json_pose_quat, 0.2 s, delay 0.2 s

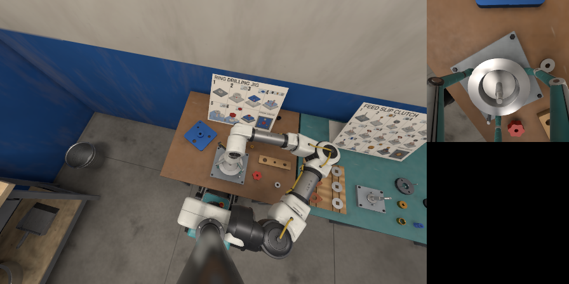R 319 -10 49, 0 0 -100, 58 -82 0, 133, tips 0 -69 200, 63 37 200, -66 39 200. Base. Camera 87 11 954, 34 11 -93, 30 -95 0
{"arm": {"position": [0.319, -0.010, 0.049], "rotation": [0.000, -0.953, -0.303, 0.002], "gripper": 0.133, "thumb": [0.000, -0.069, 0.200], "index": [0.063, 0.037, 0.200], "middle": [-0.066, 0.039, 0.200]}, "base": [0.000, 0.000, 0.000]}

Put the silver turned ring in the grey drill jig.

{"arm": {"position": [0.319, -0.010, 0.038], "rotation": [0.001, -0.953, -0.303, -0.001], "gripper": 0.118, "thumb": [0.000, -0.029, 0.198], "index": [0.007, 0.007, 0.193], "middle": [-0.007, 0.007, 0.194]}}
